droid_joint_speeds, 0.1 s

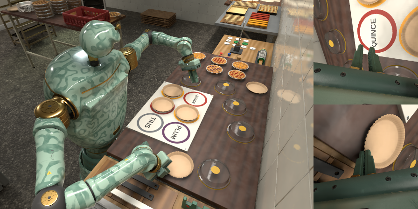R joints 93 49 -94 117 -122 62 -96, 499 -112 19, 26 44 -86, 42 75 51, 1. L joints 109 103 -90 125 -111 79 -110, 423 436 124, 47 -17 -87, -82 30 -50, 13. Torso joints 246. Base. Camera 666 -533 790, -34 67 -66, 89 46 0

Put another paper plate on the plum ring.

[0.10, -0.09, 0.06, 0.07, 0.05, 0.06, -0.05, 0.96, 0.00, 0.00, 0.00, 0.00, 0.00, 0.00, 0.00, 0.88, 0.000, 0.000, 0.000, 0.00]
